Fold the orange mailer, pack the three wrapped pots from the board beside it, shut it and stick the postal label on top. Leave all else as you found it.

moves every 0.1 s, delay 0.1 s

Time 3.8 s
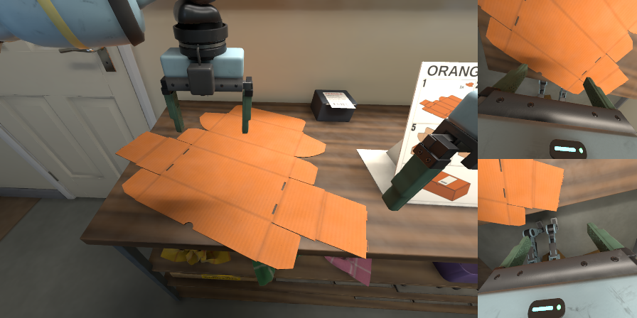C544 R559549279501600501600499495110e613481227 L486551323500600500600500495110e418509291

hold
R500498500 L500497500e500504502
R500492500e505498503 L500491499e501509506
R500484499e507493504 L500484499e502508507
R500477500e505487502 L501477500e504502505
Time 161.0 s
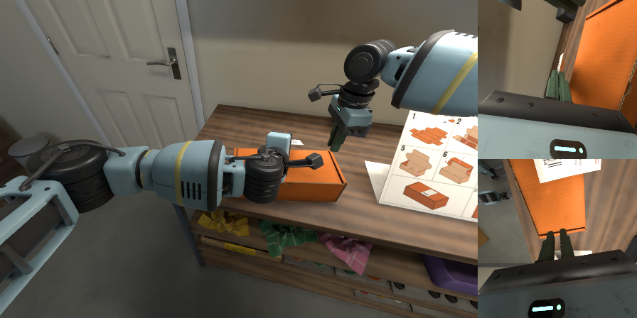C544 R564583348499600499504501600012e603528283 L534582350544531584499594466000e432559302

L512500477500502500500
L506500489
L502500497
hold
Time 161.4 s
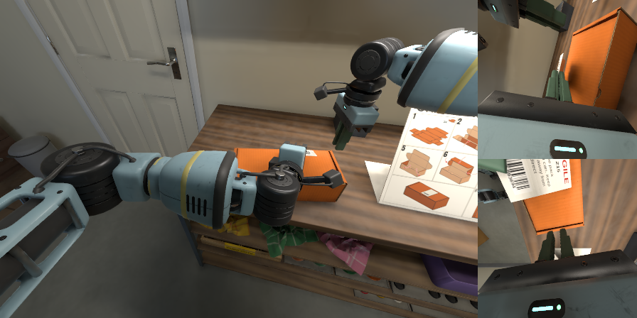C544 R566583349500600500505500600012e605528282 L538582341546531583498594466000e437560302

hold
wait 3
L501500500
hold
hold
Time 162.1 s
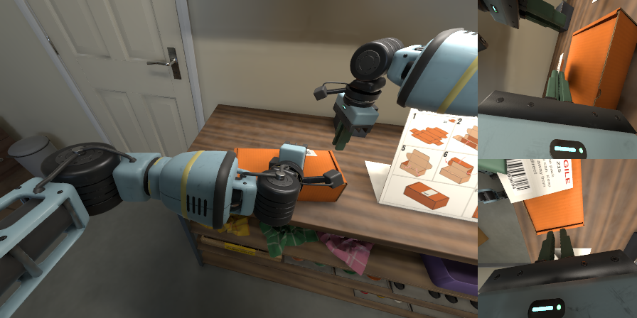C544 R566583349500600500505500600012e605528282 L538582341546531583498594466000e437560302

hold
L499508502
L499517503
L499521502
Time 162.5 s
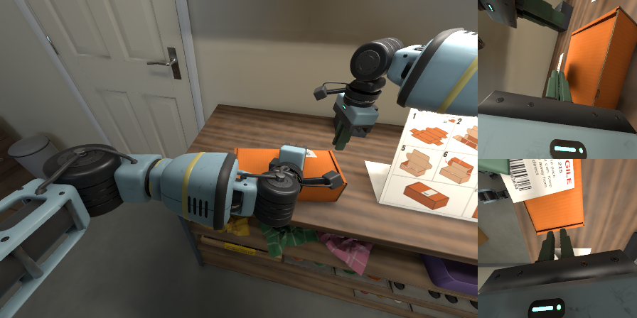C544 R566583349500600500505500600012e605528282 L538585342546531583498594466000e437562301

L499521499
L499521496e501510497
L499520494500500500510e501509497
L500514495500500500509
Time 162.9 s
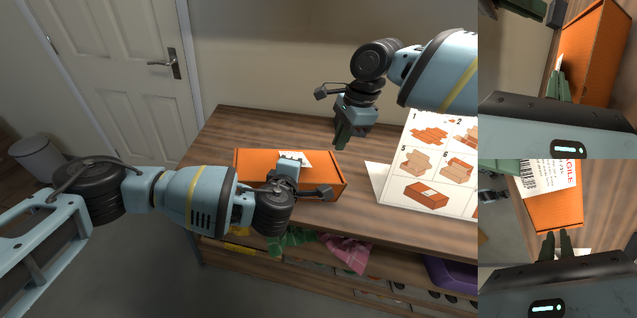C544 R566583349500600500505500600012e605528282 L538593341546531583498594466001e437566300

R500501500 L500510496
L500504498
hold
hold
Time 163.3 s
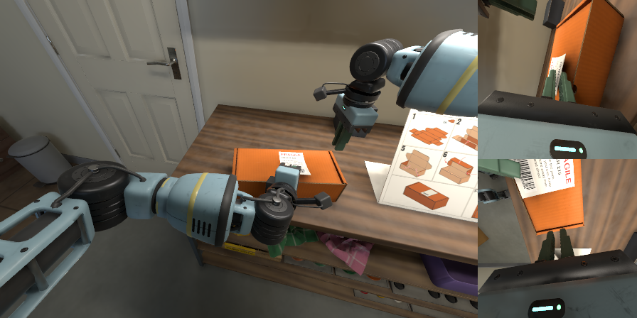C544 R566583349500600500505500600012e605528282 L538597339546531583498594466008e437569299

hold
L500499491
L499498482
L497497476
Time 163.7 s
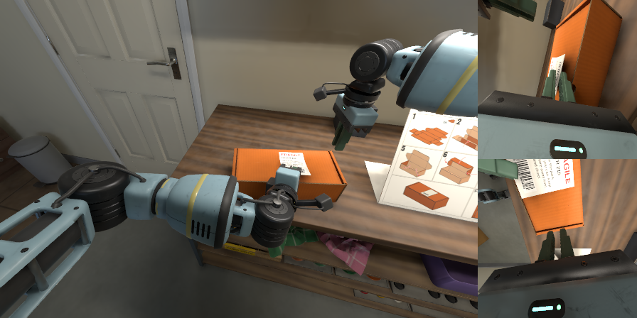C544 R566583349500600500505500600012e605528282 L538596336546531583498594466008e437570299

R498500500 L491496477500500500513
R488504501 L475492485e478495502
R475509501 L459487494500500500525e461488502
R460514501 L450484499e451486499
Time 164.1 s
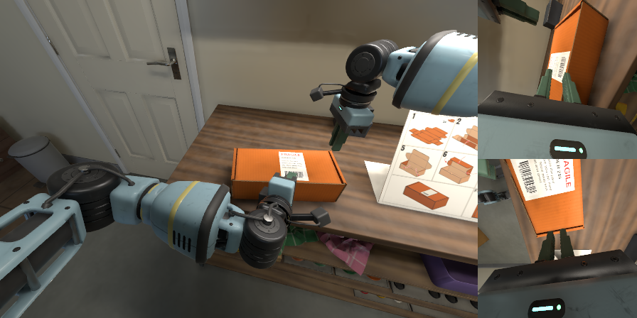C544 R562584349500600500505500600012e603528283 L530593329546531583498594466028e432569299

R451517502 L448483500499500500511e448485495
R450523502 L448484500e447485491
R456524502501500500500 L453484501500500500505e451485488
R473524501 L464487501e462488488
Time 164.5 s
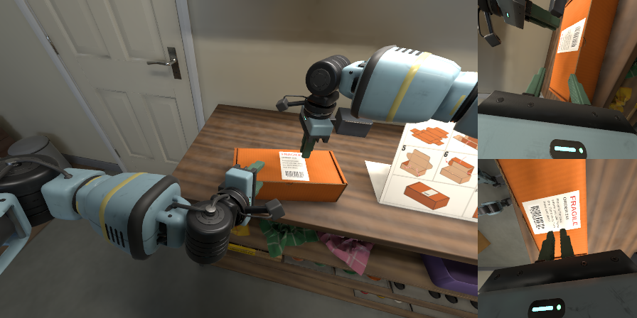C544 R540593350500600500505500600012e590532291 L506585329546531583498594466050e406561296

R491522500 L477492500e476492491
R500518500500500500500 L489497500
R501512500 L497499500
R500507500
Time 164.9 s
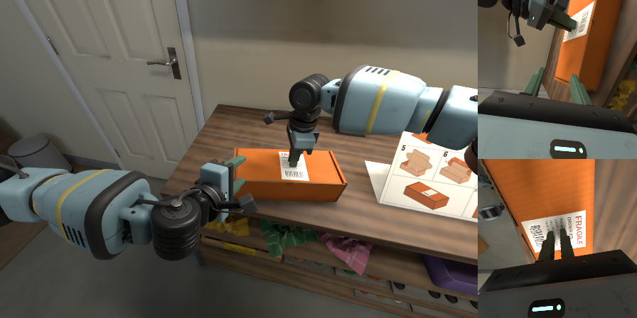C544 R538600350500600500505500600012e588535292 L500583329546531583498594466050e399559294

hold
R500499500
R500494500499500500532
R500492500
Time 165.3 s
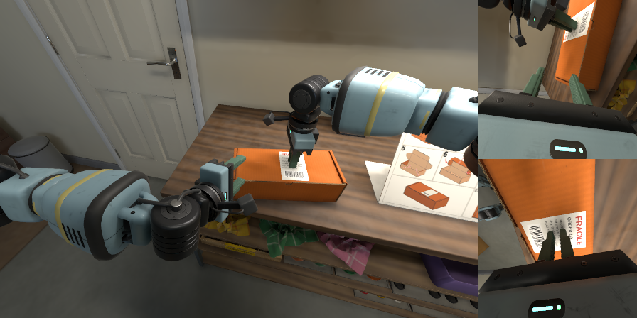C544 R538600350500600500505500600012e588535292 L500583329546531583498594466050e399559294

R500494499
R500503499
R500510500
R500510501
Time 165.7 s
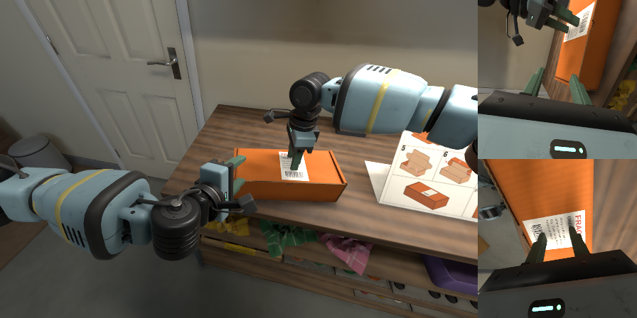C544 R538600350500600500505500600044e588535292 L500583329546531583498594466050e399559294

R500505500
R500500500
R500495500499500500536
R500492501
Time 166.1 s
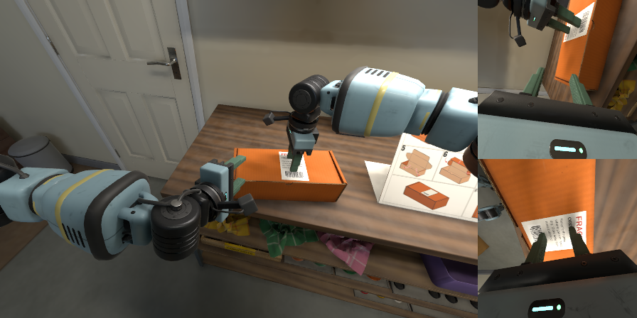C544 R538600350500600500505500600045e588536292 L500583329546531583498594466050e399559294

R500494500
R500503499
R500510500
R501510500
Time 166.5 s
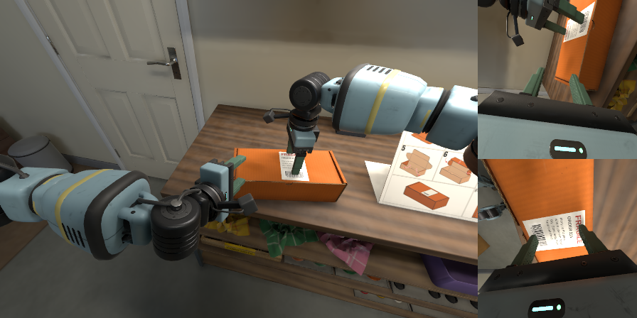C544 R538600350500600500505500600080e588536292 L500583329546531583498594466050e399559294

R500507500
hold
hold
hold
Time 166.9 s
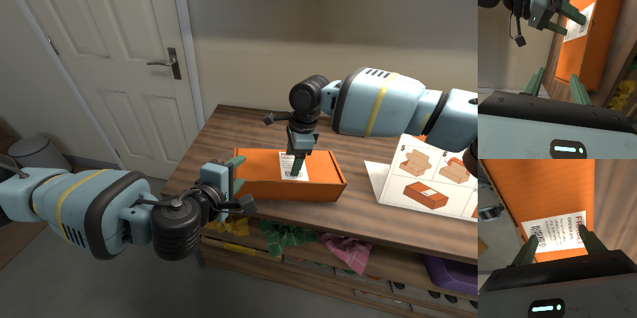C544 R538601350500600501505499600079e588537292 L500583329546531583498594466050e399559294

hold
L500501502
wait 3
R501495500
R503483500e500488498
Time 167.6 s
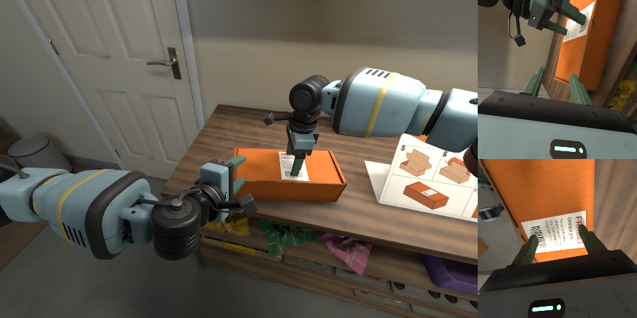C544 R538600350500600501505499600079e588536292 L500583329546531583498594466050e399559294

R513469497
R525463492
R538468488
R544473487
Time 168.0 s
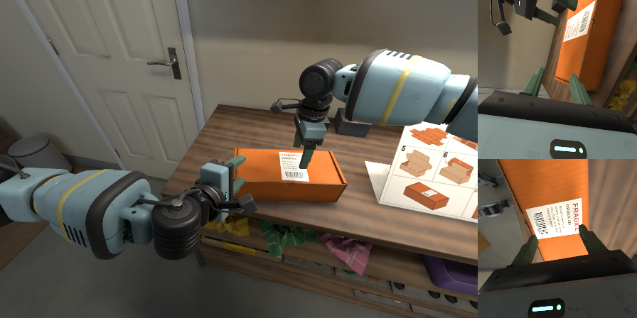C544 R544590348500600500505500600080e593531289 L500584329546531583498594466050e399559294

R545478487e534488478 Le500501500
R541479488
R531483491 L499500500
R521489494
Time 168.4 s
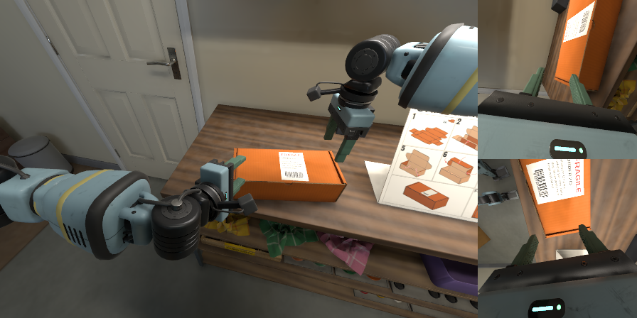C544 R562579343500600500505500600080e607526280 L500584329546531583498594466050e399560294

R511496497
hold
hold
hold
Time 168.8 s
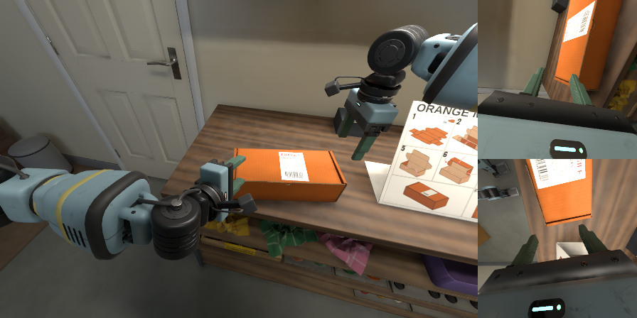C544 R568577341500600500505500600080e611525277 L500584329546531583498594466050e399560294

hold
hold
hold
hold
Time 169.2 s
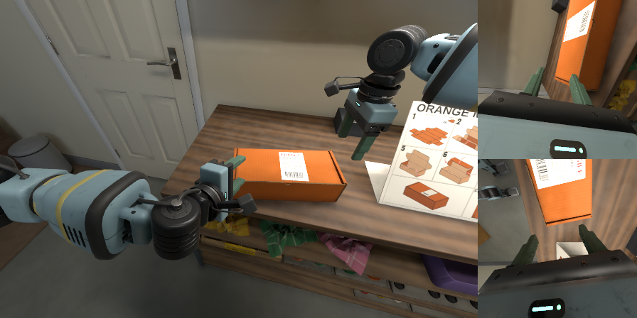C544 R568577341500600500505500600080e611525277 L500584329546531583498594466050e399560294

hold
hold
hold
hold
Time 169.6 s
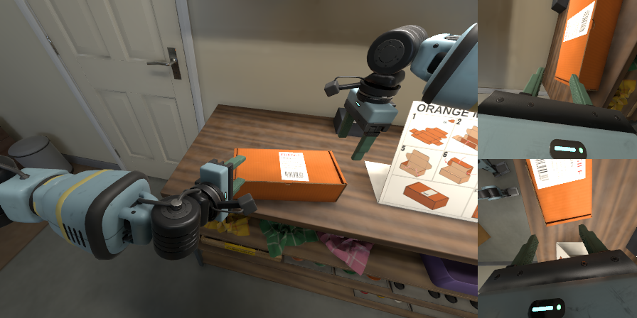C544 R568577341500600500505500600080e611525277 L500584329546531583498594466050e399560294

done
